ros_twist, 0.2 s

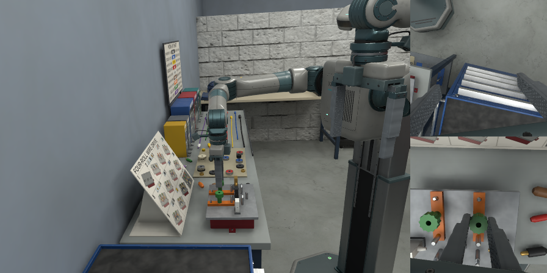R 645 -30 125, 0 0 -100, -48 -88 0, 29. L 510 492 449, 0 0 -100, 0 100 0, 128. Base. Camera 994 969 684, -27 -91 -33, -95 30 -5

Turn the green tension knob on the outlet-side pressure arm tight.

right_twist: {linear: {x: 0.000, y: 0.000, z: 0.000}, angular: {x: 0.00, y: 0.00, z: -1.92}}
right_gripper: {position: 0.000}
left_twist: {linear: {x: 0.000, y: 0.000, z: 0.000}, angular: {x: 0.00, y: 0.00, z: 0.00}}
left_gripper: {position: 0.128}
cmd_vel: {linear: {x: 0.000, y: 0.000}, angular: {z: 0.00}}
